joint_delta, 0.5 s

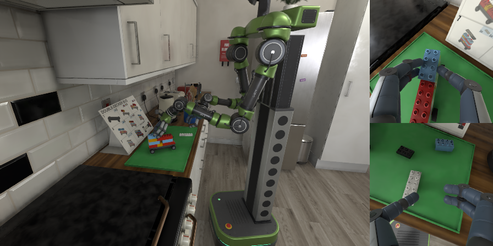R joints -6 -27 129 36 -71 66, 428 -137 975, 67 -3 -74, 16 -97 18, 43, tips 0 -31 130, 12 30 131, -12 29 131. L joints -18 10 102 2 -64 112, 651 115 1025, 57 41 -71, 41 -89 -20, 29, tips 0 20 143, 12 -24 145, -12 -29 147. Torso joints 728. Base. Camera 557 1093 1460, -8 -93 -35, -100 8 0

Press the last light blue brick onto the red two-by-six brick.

R500499499500501499501t500500500i500500500m500501499 L501514543513441488516t500512503i500495501m500498500 B500500500
